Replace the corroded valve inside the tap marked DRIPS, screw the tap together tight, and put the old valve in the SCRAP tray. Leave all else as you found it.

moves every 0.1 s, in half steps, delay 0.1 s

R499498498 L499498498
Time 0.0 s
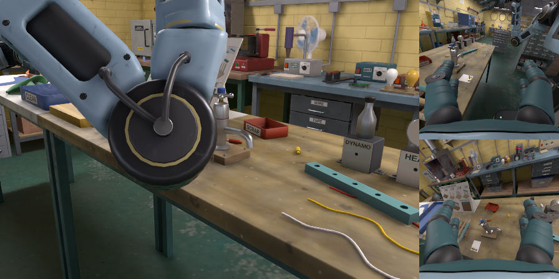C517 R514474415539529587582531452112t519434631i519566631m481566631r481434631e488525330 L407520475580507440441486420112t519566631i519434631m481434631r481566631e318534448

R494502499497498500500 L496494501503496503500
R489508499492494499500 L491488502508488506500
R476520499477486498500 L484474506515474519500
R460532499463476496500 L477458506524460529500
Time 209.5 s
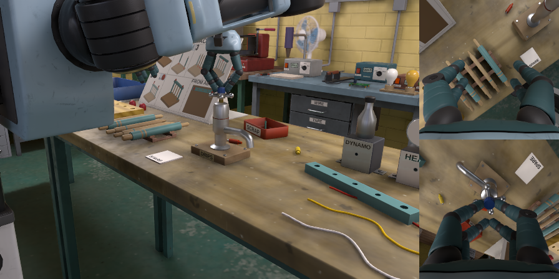C517 R508534472500600500404500528013t518486631i519515631m481507628r481494628e530482398 L457531506541591503508500400081t518548631i519452631m481452631r481548631e360497515

R511498488500586500500
R506498492500550500500
hold
R500496497500510500500
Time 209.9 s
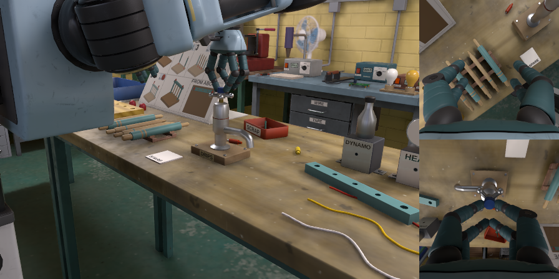C517 R510534470500600500432500573013t518486631i519515631m481507628r481494628e531481396 L457531506541591503508500400081t518548631i519452631m481452631r481548631e360497515

hold
hold
hold
Rt500507498i499489496m500497499r500503499
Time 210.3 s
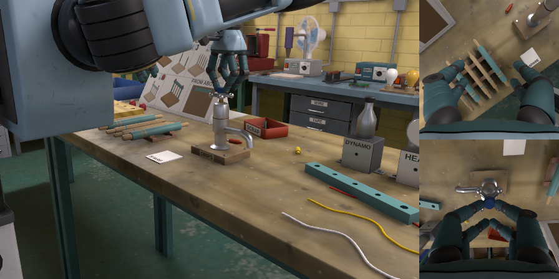C517 R510534470500600500435500576014t518485631i519516631m481507628r481494628e531481396 L457531506541591503508500400081t518548631i519452631m481452631r481548631e360497515

Rt500502500i500496499m500499500r500501500
Rt500499500i500501500m500501500r500499500
Rt500497500i500503500m500503500r500497500
Rt500495499i500505500m500505500r500495500
Rt500495499i500506499m500509501r500490501
R499500496t500497500i500503500m500509502r500490502
Ri500501500m500508502r500491502
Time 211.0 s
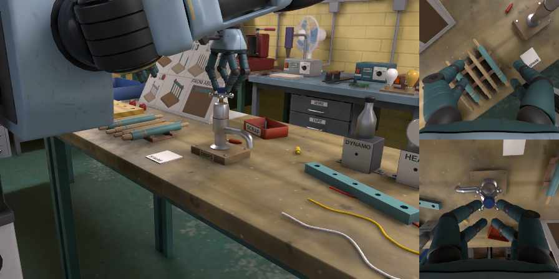C517 R510534470500600500435500576025t518480631i519521631m481513629r481487629e531481397 L457531506541591503509500400081t518548631i519452631m481452631r481548631e360497515

R499500496500496500500m500506502
R497496500500478500500
R494494502500454500500r500498501
R488494505500416500500
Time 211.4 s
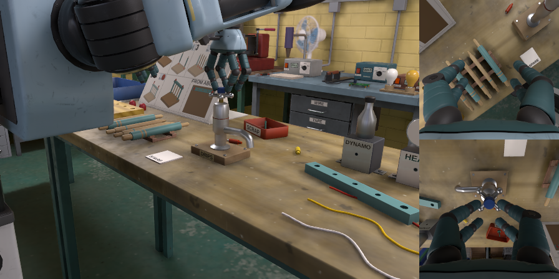C517 R510534470500600500431500572025t518479631i519521631m481520631r481481630e531481397 L457531506541591503509500400081t518548631i519452631m481452631r481548631e360497515

R484496506500384500500
R480498504500362500500
R477498501500352500500
R476498496500346500500
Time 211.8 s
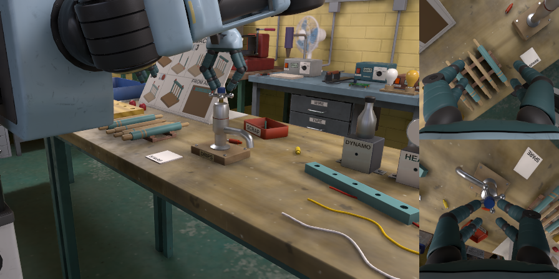C517 R508533472500600499402500520025t518479631i519521631m481520631r481479631e530482398 L457531506541591503509500400081t518548631i519452631m481452631r481548631e360497515

R475498492500346500500
R479500487500346500500
R480500482500346500500
R485500479500346500500
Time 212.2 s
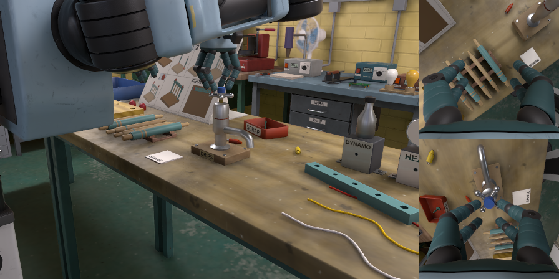C517 R504533471500600500419500441025t518479631i519521631m481520631r481479631e530485399 L457531506541591503508500400081t518548631i519452631m481452631r481548631e360497515

R488500476500346500500
R494498474500346500500
R498498473500346500500e510508484
R503500472500344500500
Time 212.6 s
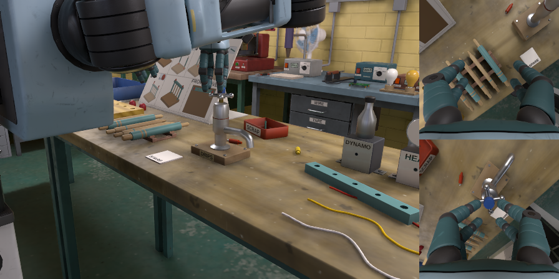C517 R502533468501600500490500400025t518479631i519521631m481520631r481479631e532487398 L457531506541591503508500400081t518548631i519452631m481452631r481548631e360497515

R507500474500344500500
R512498477498346501500
R516498479498346501500
R520500483500346500500
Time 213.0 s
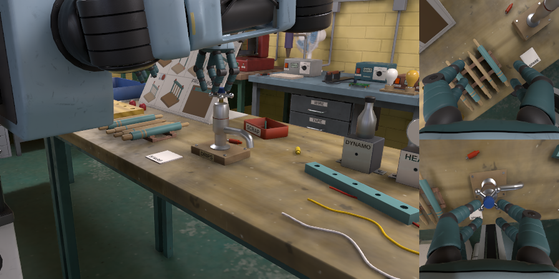C517 R503533464500600500568500427025t518479631i519521631m481520631r481479631e533489395 L457531506541591503508500400081t518548631i519452631m481452631r481548631e360497515

R522500489500346500500
R523500494500346500500
R524500498500346500500
R524498504500344500500
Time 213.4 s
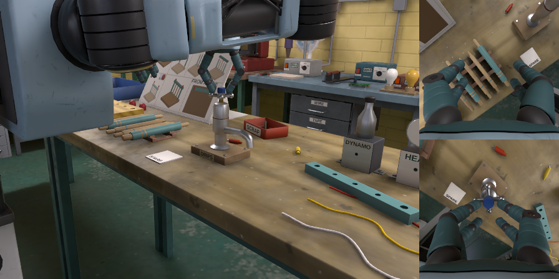C517 R507533463500600500600500501025t518479631i519521631m481520631r481479631e535491393 L457531506541591503509500400081t518548631i519452631m481452631r481548631e360497515

R522498508500344500500
R517498512500344500500e496500508
R514500514500346500500
R510500518502350499500
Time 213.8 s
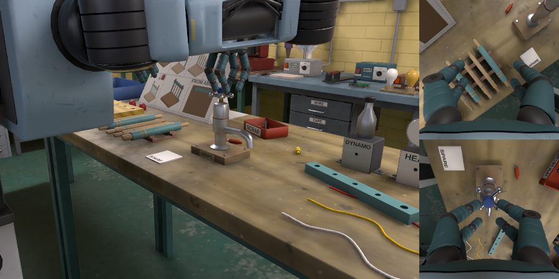C517 R510533464500600500566500576025t518479631i519521631m481520631r481479631e535493393 L457531506541591503509500400081t518548631i519452631m481452631r481548631e360497515

R507502518502358499500
R503504516502384499500
R502504512500414500500
R499502506500450500500
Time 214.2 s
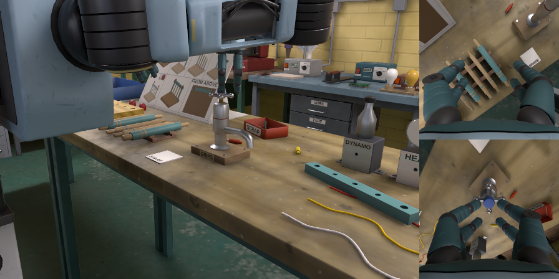C517 R512534467500600500498500600025t518479631i519521631m481520631r481479631e534493395 L457531506541591503509500400081t518548631i519452631m481452631r481548631e360497515

hold
hold
hold
hold
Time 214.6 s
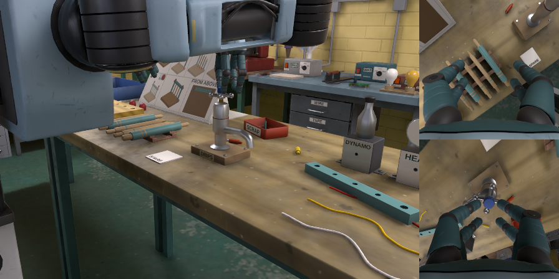C517 R512534468500600500483500599025t518479631i519521631m481520631r481479631e533494396 L457531506541591503508500400081t518548631i519452631m481452631r481548631e360497515

hold
Rt500505500i500495500m500495500r500505500
hold
Rt500505500i500495500m500495500r500505500
Rt500505500i500495500m500495500r500505500
Rt501500500i500495500m500495500r500505500
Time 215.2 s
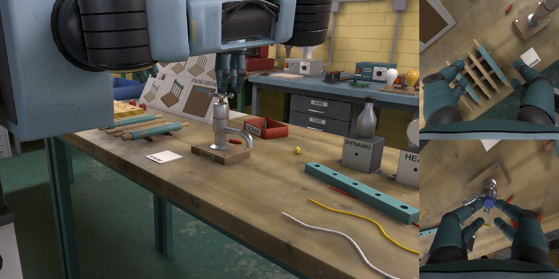C517 R512534468500600500483500599017t518483631i519517631m481516631r481484631e533494396 L457531506541591503509500400081t518548631i519452631m481452631r481548631e360497515

Rt500503499i500496499m500497499r500503499
Rt500506497i500491496m500494497r500507497
Rt500510496i500487494m500490495r500510495
R501500494500510500500
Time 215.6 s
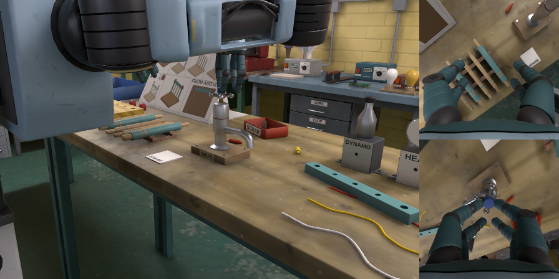C517 R512534468500600500483500599015t519484631i519515631m481511630r481488630e533494396 L457531506541591503509500400081t518548631i519452631m481452631r481548631e360497515

R501500492500532500500i500487495m500493497r500507497
R499500486500566500500t500509497
R498498481500602500500
R494498477500628500500
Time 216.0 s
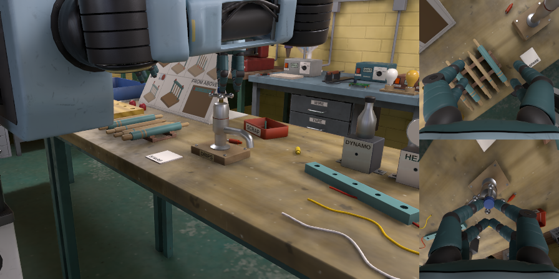C517 R512534467500600500497500600014t519485631i519515631m481506628r481494628e534494396 L457531506541591503508500400081t518548631i519452631m481452631r481548631e360497515

R491498476500644500500
R487500477500652500500
R482500481500654500500
R479500484500654500500
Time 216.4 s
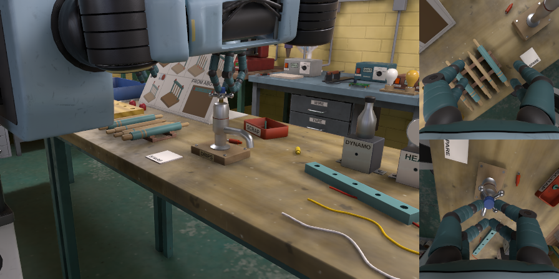C517 R510534464500600500564500577014t519485631i519515631m481506628r481494628e535493393 L457531506541591503508500400081t518548631i519452631m481452631r481548631e360497515

R477500491500654500500e499484498
R475500495500654500500e497484503
R476500499500654500500
R477498503500656500500
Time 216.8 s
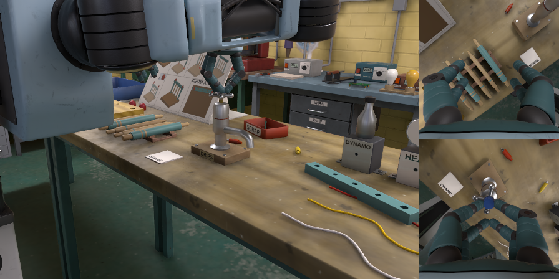C517 R507534463500600500600500504013t519485631i519515631m481506628r481494628e535492393 L457531506541591503509500400081t518548631i519452631m481452631r481548631e360497515

R479500509500656500500
R483500514502656499500
R486500517502654499500
R490500519502654499500
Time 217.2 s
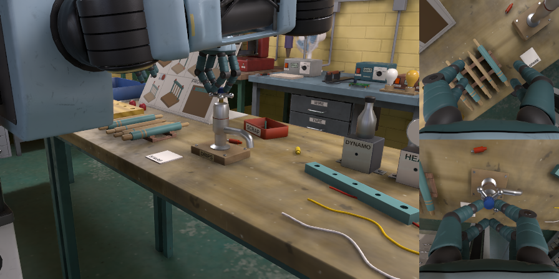C517 R503534464500600499570499428013t519485631i519515631m481506628r481494628e534490395 L457531506541591503509500400081t518548631i519452631m481452631r481548631e360497515

R495500519501654502500
R499500521501654502500
R507498521500654500500
R511498520500654500500
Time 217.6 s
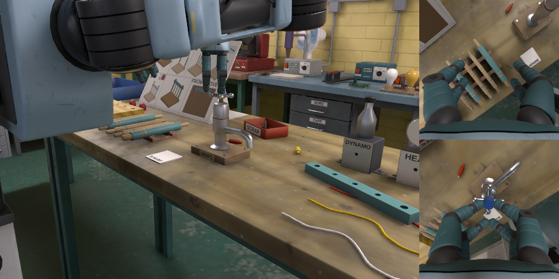C517 R502534468500600500493500400013t519485631i519515631m481506628r481494628e532488398 L457531506541591503509500400081t518548631i519452631m481452631r481548631e361497515

R514500517502654499500e490482510
R519500513502654499500
R522500508502654499500
R524498504500656500500
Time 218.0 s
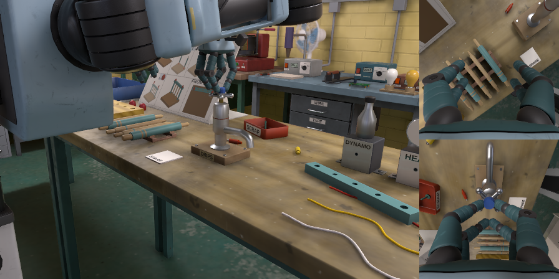C517 R504534471500600500422500438013t519485631i519515631m481506628r481494628e531486399 L457531506541591503509500400081t518548631i519452631m481452631r481548631e361497515

R524500498500654500500
R525500495500652500500
R522500489502648499500
R518498488502630499500
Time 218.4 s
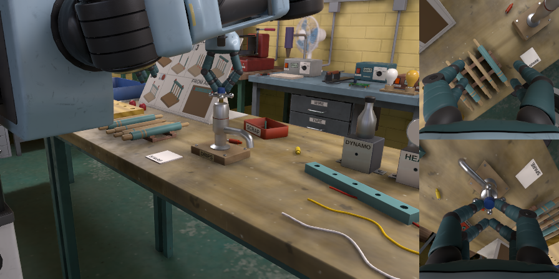C517 R508534472500600499401500517013t519486631i519515631m481506628r481494628e530484399 L457531506541591503509500400081t518548631i519452631m481452631r481548631e360497515

R514498489502602499500
R510498490500568500500
Ri501486494
hold
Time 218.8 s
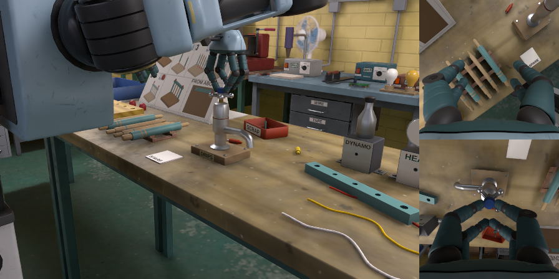C517 R510534471500600500429500571013t519486631i519515631m481506628r481494628e531483397 L457531506541591503508500400081t518548631i519452631m481452631r481548631e360497515

hold
hold
hold
hold
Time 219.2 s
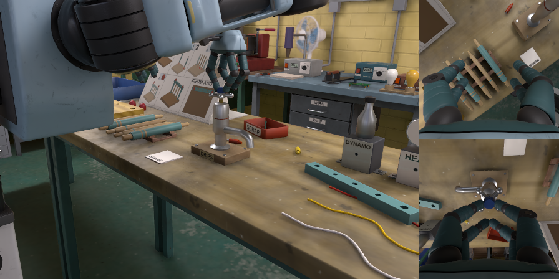C517 R510534470500600500434501575013t519486631i519515631m481506628r481494628e531482397 L457531506541591503509500400081t518548631i519452631m481452631r481548631e360497515

hold
hold
R501500494
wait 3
Rt500504499i501492497m500498499r500502499
Rt500499500i500499500m500499500r500499500
Rt500498500i500502500m500502500r500498500
Rt500496500i500504500m500504500r500496500
Rt500495500i500504500m500505500r500496500
Rt500497500
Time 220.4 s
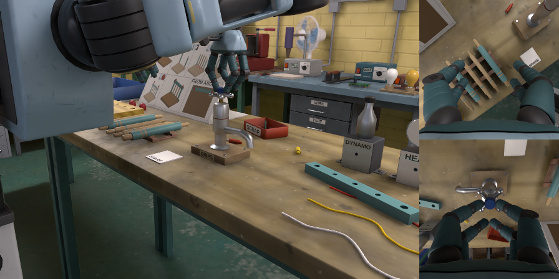C517 R511534470500600499434501575020t519483631i519519631m481509628r481491628e531482396 L457531506541591503508500400081t518548631i519452631m481452631r481548631e360497515

Rt500498500i500501500m500506501r500494501
Rm500507502r500493502
R499496498501490502500t500499500m500507502r500493502
R496494501501470502500m500506502r500494502
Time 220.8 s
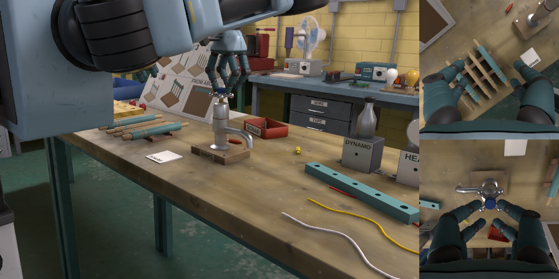C517 R511534470500600499434501575024t519480631i519521631m481515629r481485629e531482396 L457531506541591503508500400081t518548631i519452631m481452631r481548631e360497515

R493494504500438500500
R487494506500404500500m500503501
R481496505500376500500
R477498503500360500500r500499500
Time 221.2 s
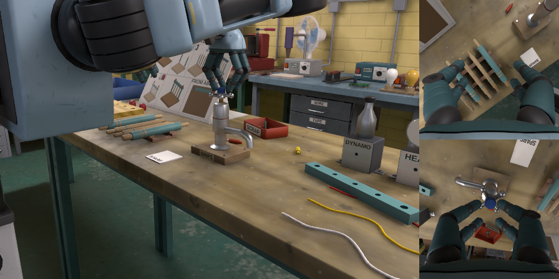C517 R509533471500600500412500548025t519480631i519521631m481520631r481480631e531483397 L457531506541591503509500400081t518548631i519452631m481452631r481548631e360497515

R476500499500354500500
R476500493502352499500e498506507
R477498491500350500500
R480498485500350500500
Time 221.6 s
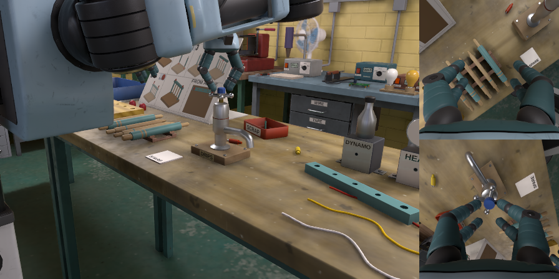C517 R506533471500600500404500472025t519480631i519521631m481520631r481480631e530485399 L457531506541591503509500400081t518548631i519452631m481452631r481548631e360497515

R482498481500350500500
R485500479500350500500
R490500475500350500500
R494500474500350500500
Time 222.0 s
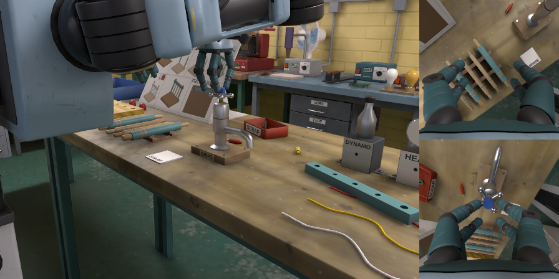C517 R503533469500600500455500411025t519480631i519521631m481520631r481480631e531486399 L457531506541591503508500400081t518548631i519452631m481452631r481548631e360497515

R498498473500350500500
R504500473500350500500
R509498477500350500500
R513500479500350500500
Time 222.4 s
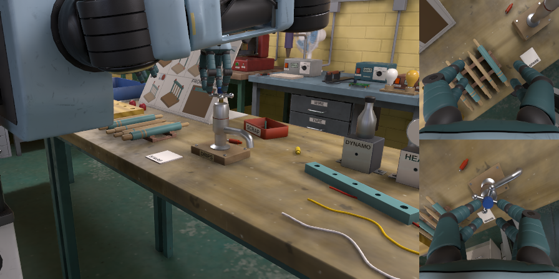C517 R503533465500600500534500406025t519480631i519521631m481520631r481480631e533489396 L457531506541591503508500400081t518548631i519452631m481452631r481548631e360497515

R516500482498352501500
R520500483500352500500e507506486
R521500488499350498500
R524498491500350500500
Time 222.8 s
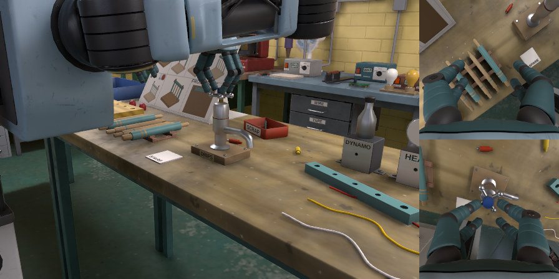C517 R505533463500600500591500460025t519480631i519521631m481520631r481480631e534491393 L457531506541591503508500400081t518548631i519452631m481452631r481548631e360497515

R523500497500352500500
R521500501500358500500
R518502503500376500500
R514504504500404500500
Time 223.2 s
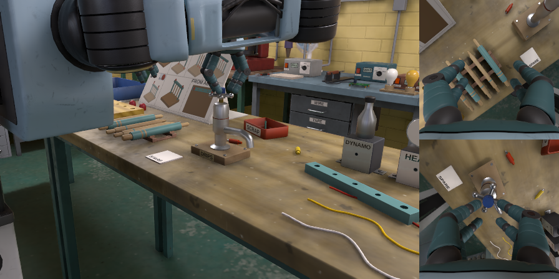C517 R509533463500600500593500537025t519480631i519521631m481520631r481480631e535492392 L457531506541591503509500400081t518548631i519452631m481452631r481548631e360497515

R507504502500436500500
R503502500500464500500
hold
hold
